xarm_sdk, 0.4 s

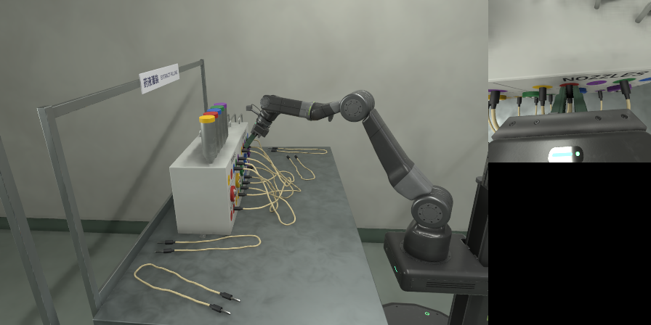R 745 -345 216, 59 -1 -81, 0 -100 1, 13. Base. Camera 547 1106 686, 14 -92 -36, -99 -13 -5
arm.set_servo_cartesian([745.4, -344.9, 216.3, 179.4, -36.2, 0.1])
arm.set_gripper_position(102)
base.move(0.0, 0.0, 0.0)

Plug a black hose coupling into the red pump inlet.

arm.set_servo_cartesian([738.4, -345.8, 216.5, 179.5, -35.6, 0.1])
arm.set_gripper_position(234)
base.move(-0.5, 0.0, -0.1)
